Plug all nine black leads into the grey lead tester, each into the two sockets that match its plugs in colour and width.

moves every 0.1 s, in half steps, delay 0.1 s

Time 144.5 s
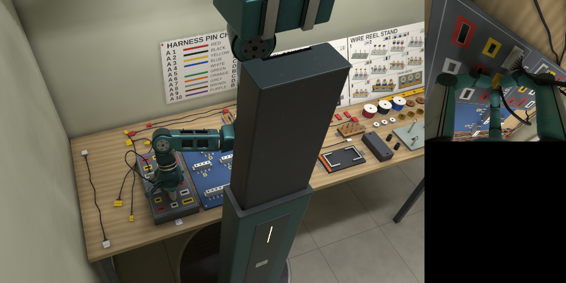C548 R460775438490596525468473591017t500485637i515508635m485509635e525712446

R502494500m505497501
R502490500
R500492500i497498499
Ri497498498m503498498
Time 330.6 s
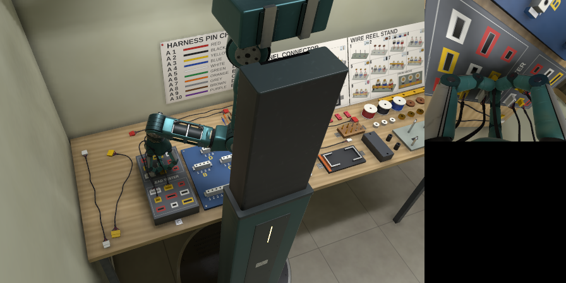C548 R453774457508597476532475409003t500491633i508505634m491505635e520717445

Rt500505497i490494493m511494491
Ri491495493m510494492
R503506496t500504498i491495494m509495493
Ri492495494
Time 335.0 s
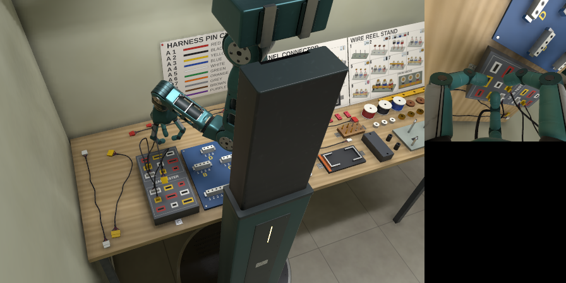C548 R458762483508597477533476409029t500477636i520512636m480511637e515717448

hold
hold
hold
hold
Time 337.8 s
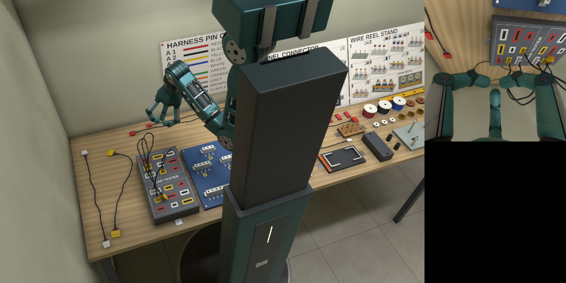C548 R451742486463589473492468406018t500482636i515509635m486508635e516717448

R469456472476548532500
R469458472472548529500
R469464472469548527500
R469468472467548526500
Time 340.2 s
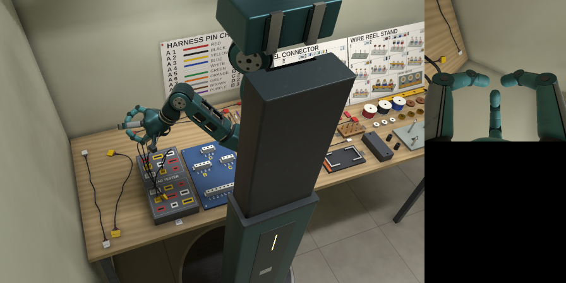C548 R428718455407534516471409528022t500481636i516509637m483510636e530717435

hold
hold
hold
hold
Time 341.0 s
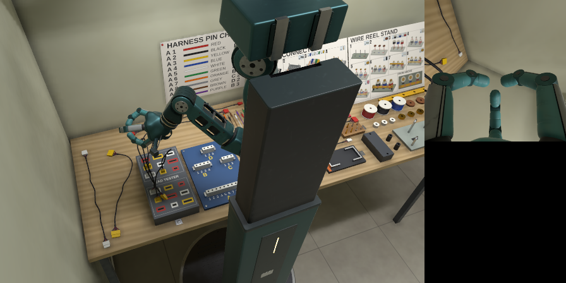C548 R429718453407534516471408528022t500481636i516509637m483510636e531717434

R501506494492508497500
R507510483483518493500
R511514474476528489500
R512518470470536486500
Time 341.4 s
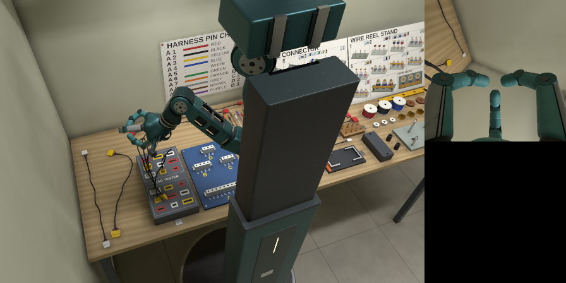C548 R429719453409538520471411536022t500481636i516509637m483510636e531717435

R514518470468540486500
R516518470468540486500
R520516469470542486500
R523514466470542486500
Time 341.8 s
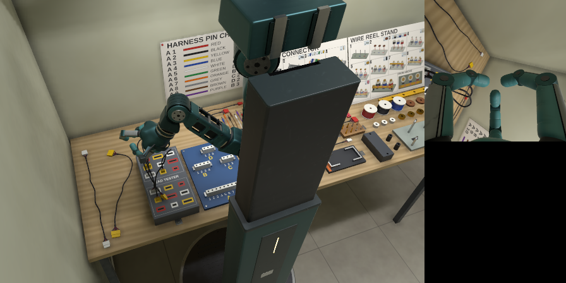C548 R432723446422552534477425562022t500481636i516509637m483510636e528717436

R527512464470544486500
R529512465470546486500
R531512465470548486500
R533512465468548486500
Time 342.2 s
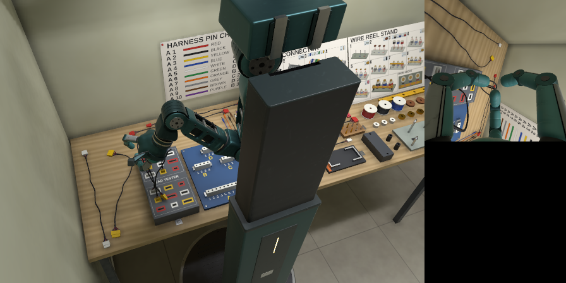C548 R439726439441568544495443582022t500481636i516509637m483510636e524717437

R535512464468548486500
R539514462468550486500
R539516464468550488500
R541518467466548488500
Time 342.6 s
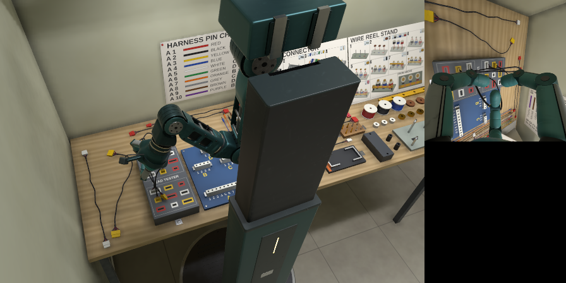C548 R447730431465583543523462590022t500481636i516509637m483510636e520717436

R543522467466548486500
R542530469466548484500
R538542472466546484500
R535552476467546482500
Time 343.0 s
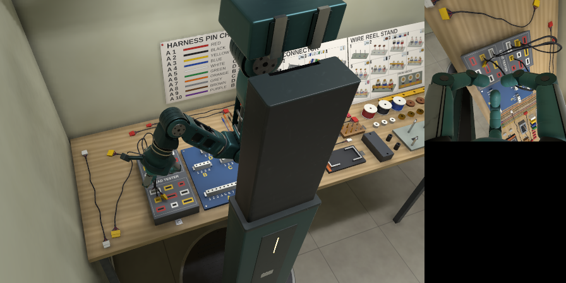C548 R456735423488595529552481583022t500481636i516509637m483510636e522717436

R531564477467546478500
R524576480468546476500
R517584485470546476500
R512584488472544477500
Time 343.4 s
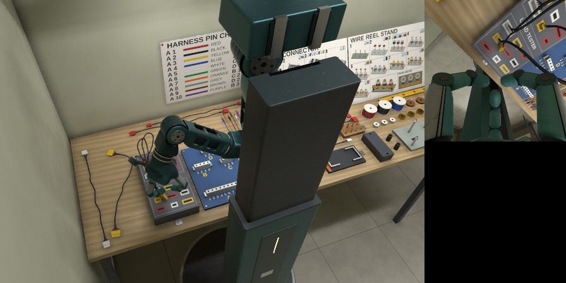C548 R464749418511599505576488564022t500481636i516509637m483510636e530717438

R510564492479534484500
R505540495487522492500
R503518496494510497500
hold
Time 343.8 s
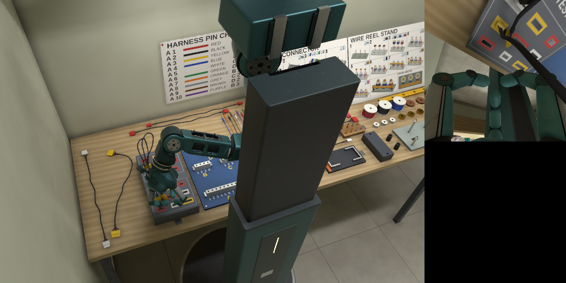C548 R466763415523596485588486545022t500481636i516509637m483510636e533716438

hold
hold
hold
R493516529504500503500
R482530554505498505500
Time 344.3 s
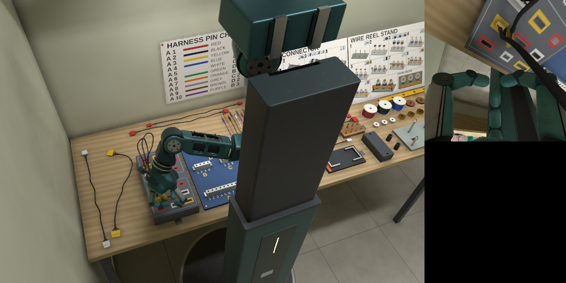C548 R466764415523596484589486544022t500481636i516509637m483510636e534716438

R476528551
R473518536502498502500
R482508519
R493502505
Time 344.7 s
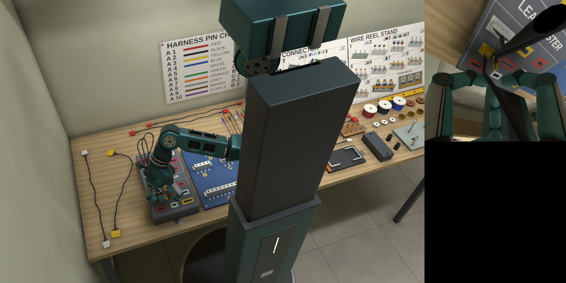C548 R462769425520597486589488545022t500481636i516509637m483510636e531717436

hold
hold
hold
hold
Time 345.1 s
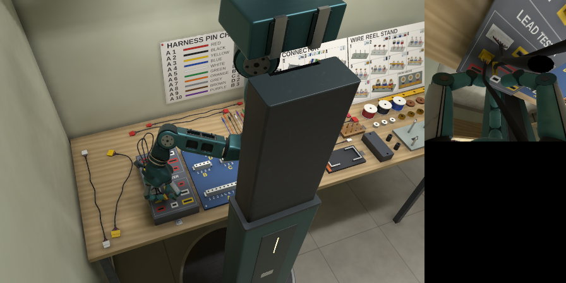C548 R461769425520597487589488545022t500481636i516509637m483510636e530717436

R495506503
R491510504
R491510504
R493508505
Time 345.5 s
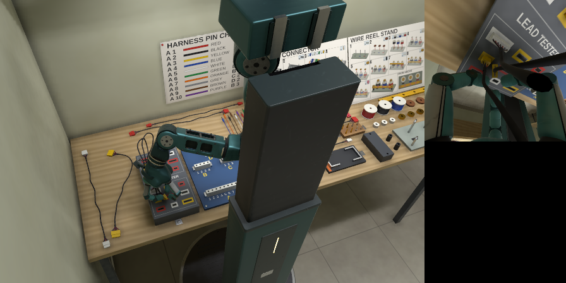C548 R460771426520597487589488545022t500481636i516509637m483510636e529717436

R495504503
R495502503
hold
R500500500
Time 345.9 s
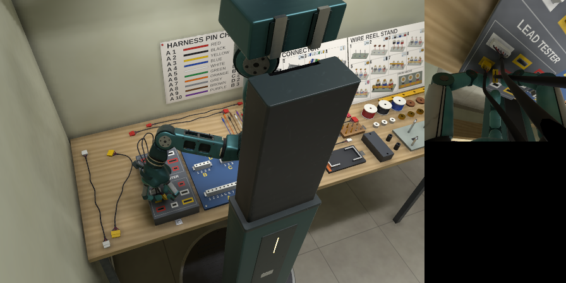C548 R459772426520597487589488545022t500481636i516509637m483510636e528717436

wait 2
Rt500503500i497498500m502499500
Rt500505500i495497500m504498500
Rt500505500
Rt500504500i495497500m504498500
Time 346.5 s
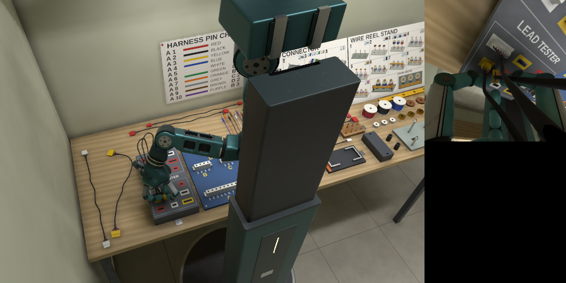C548 R459772426520597487589488545017t500483636i514508637m485509636e528717436

Rt500504500i495497500m504498500
Rt500499500i499500499m504498500
Rm504498500
Rm504498500
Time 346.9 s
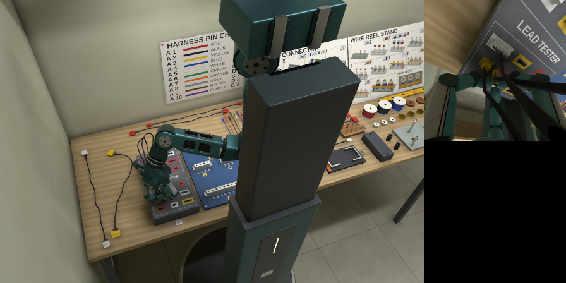C548 R459772426520597487589488545009t500486637i511506638m489506636e528717436

Rm504498500
Rm504497500
Rt500503499i497498498m503499498
Rt500507496i491495494m507496493
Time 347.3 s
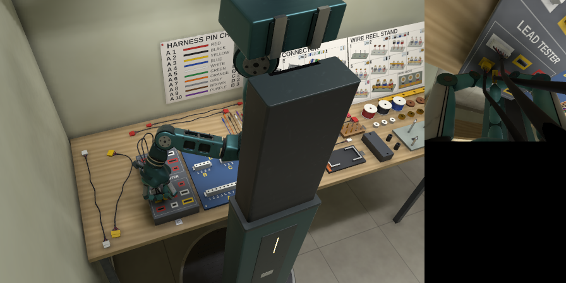C548 R459772426520597487589488545007t500485636i511506636m494503637e528717436

Rt500511493i486492489m511494489
Rt500511492i485491488m510494490
Ri485491487m508495493
Rt500508494i488493491m503498498
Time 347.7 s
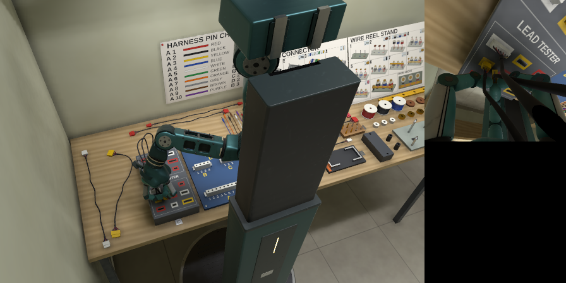C548 R459772426520597487589488545003t500486637i511506636m498501632e528717436

Rm502499499
hold
Rm503498497
hold
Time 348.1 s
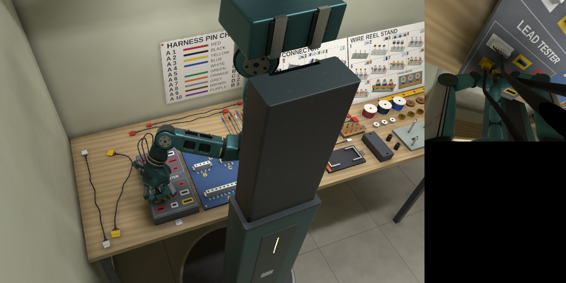C548 R459772426520597487589488545002t500486637i511506637m499501632e528717436

R500496500
R500490502500500502500
R503488505501492506500
R508488510502482511500
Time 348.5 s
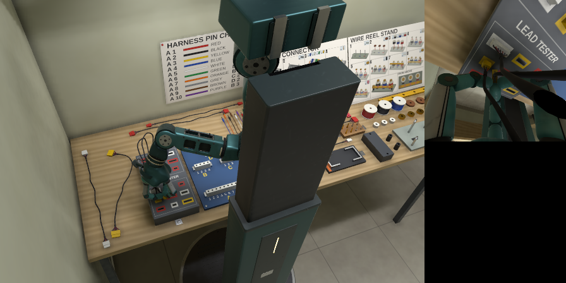C548 R459770427519597487588489545002t500486636i511506637m499501632e528717436

R513490517503472517500
R516494521502462521500
R514498523504456525500
R510502524505454529500i488493490m504498497
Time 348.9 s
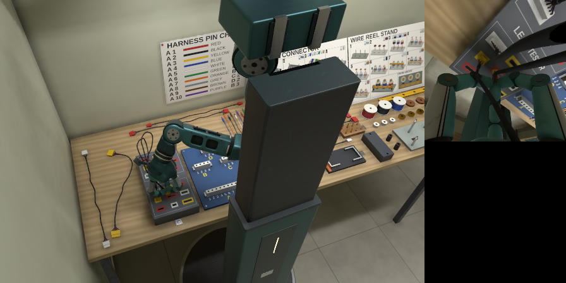C548 R461769431508599492576499565002t500486636i511506637m499501632e534716435

R508504524505452529500t500509493i486492488m506497495
R504504523505450529500t500510492i485491487m507496494
R502506523505452527500t500511492
R500508522504458525500i484491487
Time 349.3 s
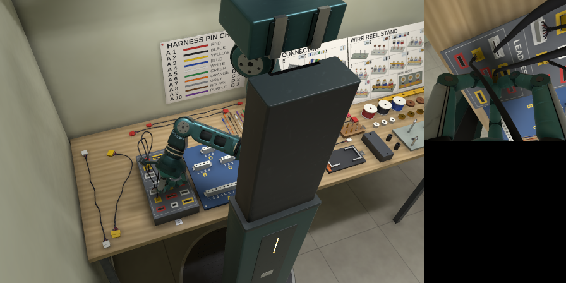C548 R462769436488599495547510588002t500486636i511507636m499500631e539715431

R500510520504462523500
R499510516503468519500
R500510510502476513500
R499508508502484509500
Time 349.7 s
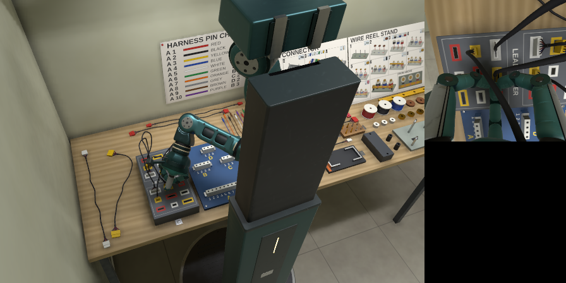C548 R462771439473596492520514597002t500486636i511507637m501500630e538715428

hold
hold
hold
R502504502
R501508504500500498500
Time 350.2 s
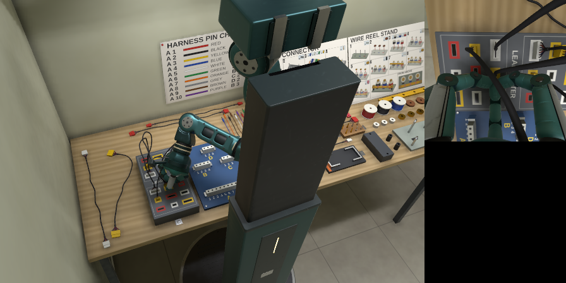C548 R462772440471595492515513598002t500486636i511507637m501500630e537715428

R501508504
R500508502
R500510500
R500508500
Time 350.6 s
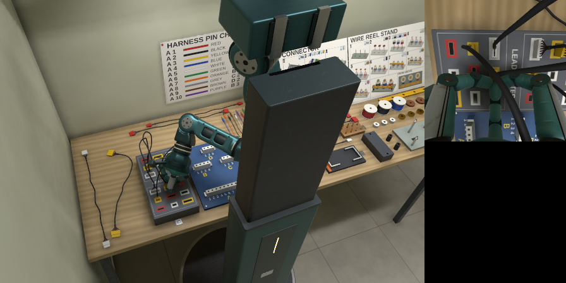C548 R462774441472596492515513598002t500486636i511507637m501500630e536716428

R498504500500500502500
R498504500499500504500
R500504500499500508500
R504504503496500511500
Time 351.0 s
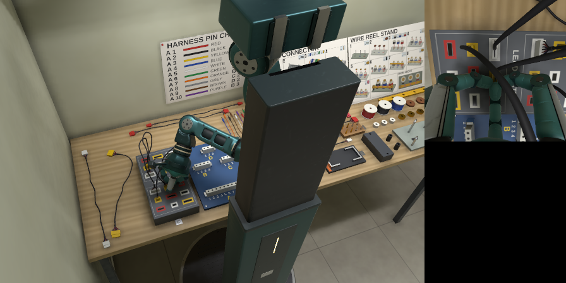C548 R461775440471595492515513598002t500486636i511507637m501499630e537715428

R506506503496500513500
R508508503496500511500i483492486
R508508501497500508500
R506508501497500504500
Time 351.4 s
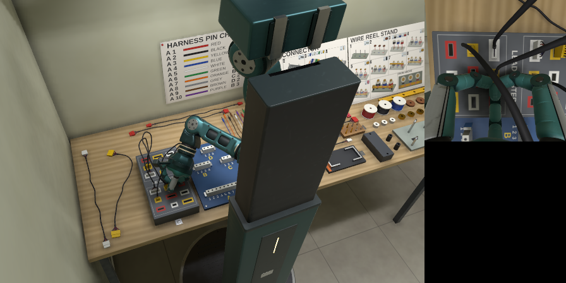C548 R462775441462592489513517598002t500486636i511507637m501499630e538715425

hold
hold
R502504500500500500500
hold
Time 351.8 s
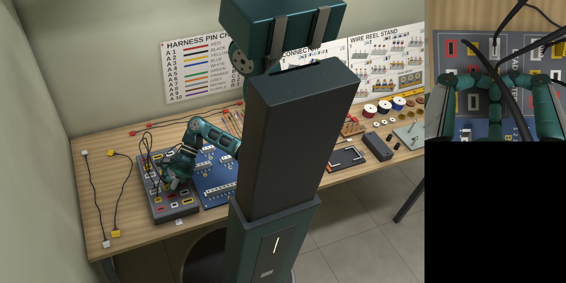C548 R462776441460591488513519597002t500486636i511507637m501499630e538715424

Ri483492486
Rt500512491i481490483m507496494
R502502500501500492500t500514489i478489480m509495491
R504502501505500485500t500515489i478489479m509495490
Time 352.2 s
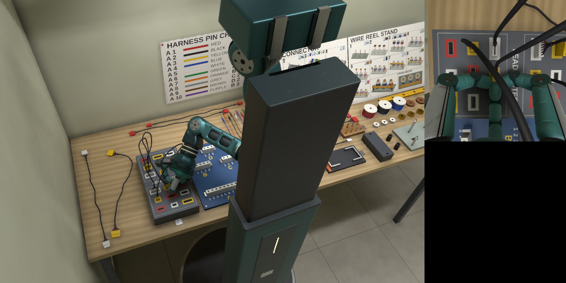C548 R462776441460591488513519597002t500486636i511507636m501499630e538715424

R504504501508500481500t500517488i476488478m509495491
R504506501508502479500i476488478m504498499
R504508501506502481500i477488479m501500503
R506510503505500485500i476488478
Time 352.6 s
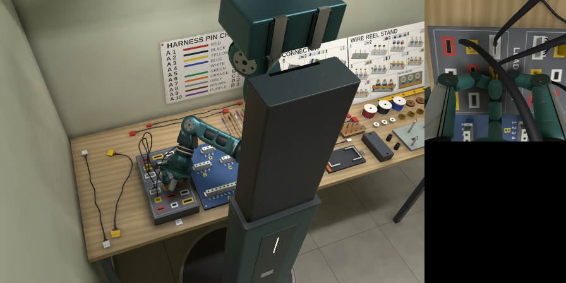C548 R462776441471595492515512598010t500486636i511507637m511494621e537715427

R506514503502500488500i476488479m500500501
R506516501501500494500i476488478m500500499
R504516501i477488479
R506518501i477488479
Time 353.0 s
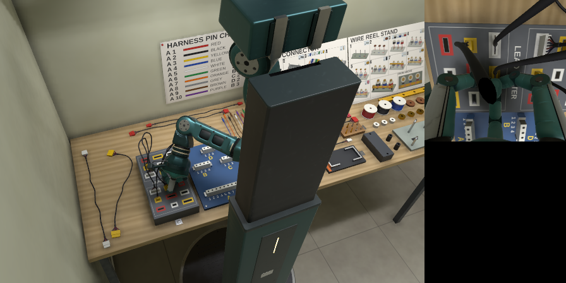C548 R463776441477597494516509598009t500486637i511506636m511494623e535716429

Ri478487480
hold
hold
Rt500513491i482489484m501499504
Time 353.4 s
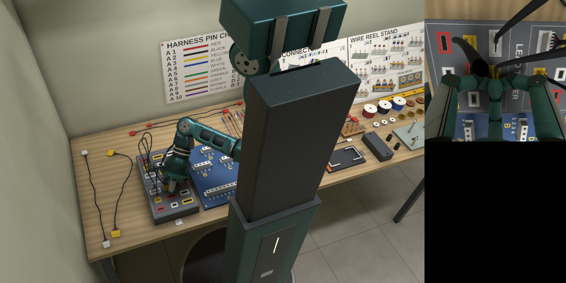C548 R464778441478597494516509598002t500492633i506503633m511494620e536716429

Rm501499503
R502492500t500508493i487493488m496503507
R510482502t500496498i500500496m482510513
R520470500t500486503i512507501m471517516
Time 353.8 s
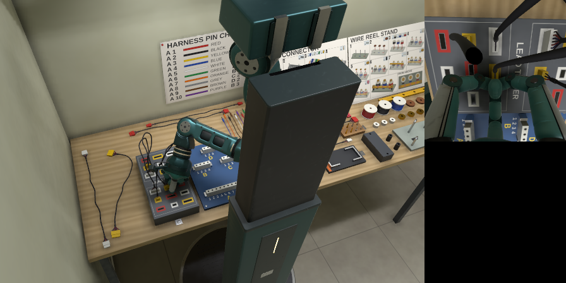C548 R464778441478597494516509598001t500493635i505503635m511493621e536716429

R530462493t500485503i515509502m473515515
R532464479507492497500m478513512
R531470463516482493500t500496500
R521476451520474489500t500499499i502501500
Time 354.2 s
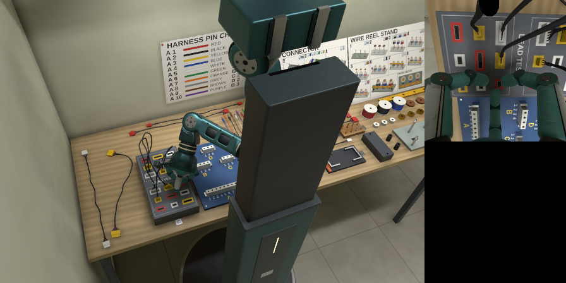C548 R469770439479598496514507599024t500478637i518511636m485509635e541714426

R508480447523470488500
R496484446525468488500
R484488452525468488500
R476494463521470488500
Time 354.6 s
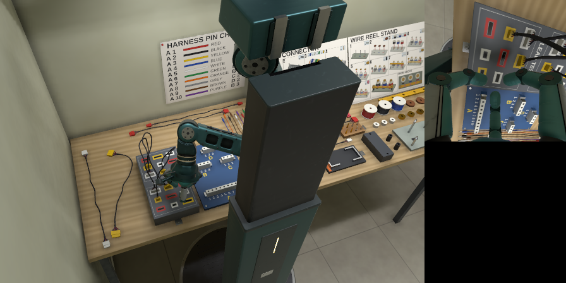C548 R472766429487599510492489599030t500477636i520512636m480511636e544714435

R469500478520472489500
R467504500516478493500
R470506521509486494500
R473510538
